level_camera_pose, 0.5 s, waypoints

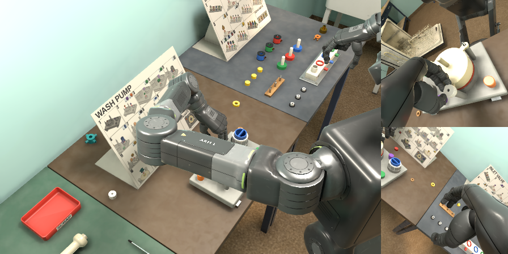R 480 785 1037, 0 100 0, -90 0 44, 62, tips 15 9 124, 24 85 126, 6 85 125, -10 40 66, -22 39 60. L 76 979 860, 0 100 0, -92 0 39, 7, tips 3 -38 121, 24 -62 125, 6 -57 124, -10 -43 56, -22 -42 51. Base. Camera 1927, 0 72 69, 100 -1 0
R620696509500600500410500544062t500500500i500500500m500500500r500500500l500500500 L519745465500600500408500539007t500500500i500500500m500500500r500500500l500500500 B500500500

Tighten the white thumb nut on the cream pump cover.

R620696509500600500410500543062r500500499 L518744464499600500408500540000t512484496i498512496m499509495r500500502l500501501
